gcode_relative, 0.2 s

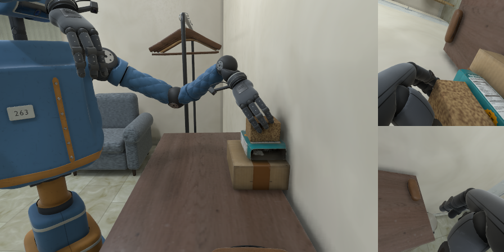R 427 68 365, 0 0 -100, 100 0 0, 96, tips 17 -13 122, 29 106 124, 6 107 125, -18 107 121. L 589 508 181, 40 38 -83, -69 72 -1, 85, tips 16 10 122, 28 -92 126, 6 -91 125, -16 -86 122. Camera 989 -119 387, -73 62 -28, 66 75 -4

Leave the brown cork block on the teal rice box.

T2 G91 G1 X0.0 Y0.0 Z0.0 A0.0 B0.0 C0.0 S70.4
T2 M100 (thumb) 0.7 5.3 -0.2
T2 M100 (index) 0.0 -4.2 0.1
T2 M100 (middle) 0.0 -6.4 1.9
T2 M100 (ring) 1.0 -0.1 -0.1
